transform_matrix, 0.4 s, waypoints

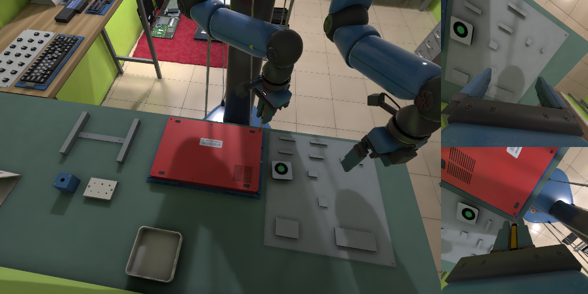R 350 86 101, 0 -1 -100, -76 -65 0, 18. L 480 339 136, 0 0 -100, -30 95 0, 94. Base. Camera 794 19 633, -51 -7 -86, -16 99 2
right matrix: 0.646 -0.763 0.001 0.350 -0.763 -0.646 -0.007 0.086 0.007 0.004 -1.000 0.101; gripper: 0.018
left matrix: -0.954 -0.298 0.002 0.480 -0.298 0.954 0.000 0.339 -0.002 -0.001 -1.000 0.136; gripper: 0.094
base: 0.000 0.000 0.000

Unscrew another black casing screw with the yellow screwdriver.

right matrix: -0.193 -0.981 0.003 0.350 -0.981 0.193 -0.007 0.086 0.006 -0.004 -1.000 0.101; gripper: 0.000
left matrix: -0.954 -0.298 0.002 0.480 -0.298 0.954 0.000 0.339 -0.002 -0.001 -1.000 0.135
